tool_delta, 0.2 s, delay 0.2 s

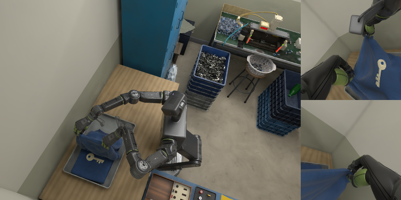R -377 1411 578, -32 91 -26, -71 -41 -57, 1, tips 18 43 122, 25 61 126, 4 58 127, -13 50 121, -28 52 110. L -179 1410 509, -17 98 -9, 87 19 45, 0, tips 17 -47 122, 17 -61 126, 4 -56 125, -13 -51 121, -27 -52 109. Base. Camera 2490, 8 84 53, 100 -9 0

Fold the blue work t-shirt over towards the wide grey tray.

R501501504500500500499t502527486i496478491m500487494r500501500l500500500 L498498503t502475487i503522491m500508496r500500500l500500500 B500500500
